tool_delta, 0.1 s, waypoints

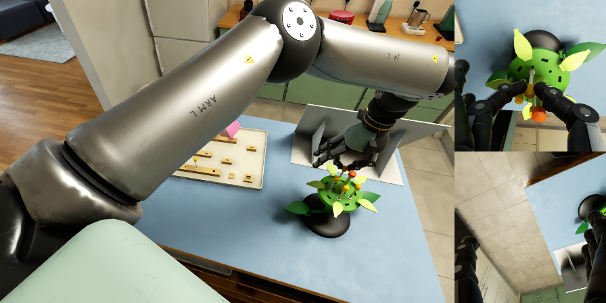R 538 235 54, 0 100 0, -83 0 55, 126, tips 0 -75 145, 23 74 147, 0 74 147, -23 74 147. L 325 484 384, -5 100 1, 95 5 -31, 6, tips 0 13 144, 23 -78 145, 0 -11 146, -23 -78 145. Base. Head 34 48. Camera 716, 0 74 67, 100 0 0

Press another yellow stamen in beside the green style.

R500500500500500500500 L501501507500500500494t500494498i500500500m500511495r500500500 B500500500 E500500
